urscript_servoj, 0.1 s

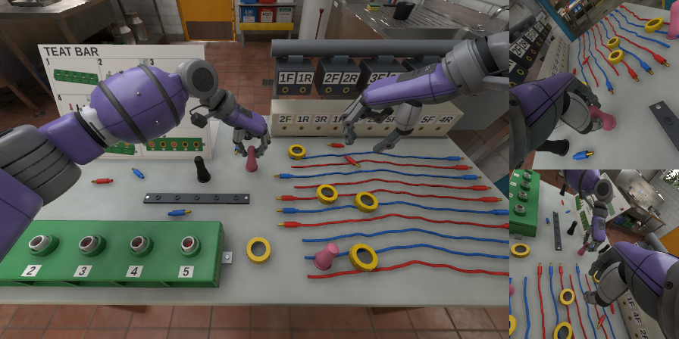R joints 110 73 -65 121 98 -68 -5, 451 -201 1003, 0 0 -100, 59 80 0, 32, tips 15 24 124, 24 71 125, 7 71 125, -10 40 66. L joints 101 27 -71 80 93 -66 -38, 561 9 866, 0 0 -100, -12 99 0, 18, tips 15 -30 124, 24 -63 125, 6 -63 125, -10 -40 65. Torso joints 370. Base. Head 0 50. Camera 181 0 1245, 64 0 -77, 0 -100 0
servoj([1.9222, 1.2671, -1.1276, 2.1149, 1.7186, -1.1862, -0.0913]) # right
rq_move(170) # right
set_thumb([0.015, 0.024, 0.124]) # right
set_index([0.024, 0.071, 0.125]) # right
set_middle([0.007, 0.071, 0.125]) # right
set_ring([-0.010, 0.040, 0.066]) # right
servoj([1.7590, 0.4770, -1.2406, 1.3960, 1.6155, -1.1479, -0.6645]) # left
rq_move(206) # left
set_thumb([0.015, -0.030, 0.124]) # left
set_index([0.024, -0.063, 0.125]) # left
set_middle([0.006, -0.063, 0.125]) # left
set_ring([-0.010, -0.040, 0.065]) # left
set_torso([0.370])
set_base([0.000, 0.000, 0.0000])
set_head([-0.0003, 0.8711])

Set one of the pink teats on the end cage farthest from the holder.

servoj([1.9228, 1.2668, -1.1275, 2.1166, 1.7177, -1.1867, -0.0891]) # right
servoj([1.7717, 0.5786, -1.2214, 1.5629, 1.5833, -1.1412, -0.4986]) # left
rq_move(213) # left
set_thumb([0.015, -0.032, 0.124]) # left
set_base([0.000, 0.000, 0.0001])
